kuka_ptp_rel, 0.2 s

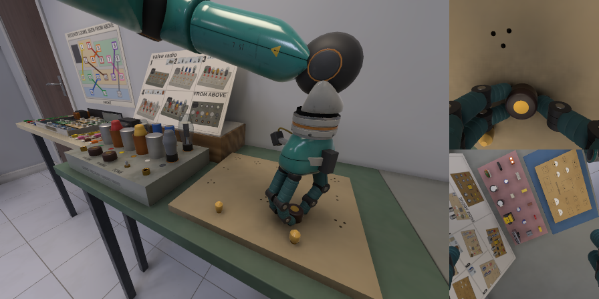R joints -27 111 70 116 -58 105 132, 297 -365 333, 0 1 -100, 0 100 1, 126, tips 0 -75 146, 12 74 147, -12 74 147. L joints 88 58 -87 112 -99 71 53, 421 160 17, 1 0 -100, 93 -36 1, 22, tips 0 19 144, 12 -20 146, -12 -20 146. Torso joints 467. Base. Head 49 23. Camera 169 70 236, 61 69 -39, 75 -66 0

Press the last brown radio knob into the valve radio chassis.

L: GRIP(7.0)
L: SET_thumb({thumb_x 0.0, thumb_y -1.3, thumb_z -0.7})
L: SET_index({index_x 0.0, index_y 2.6, index_z -1.4})
L: SET_middle({middle_x 0.0, middle_y 2.4, middle_z -1.7})
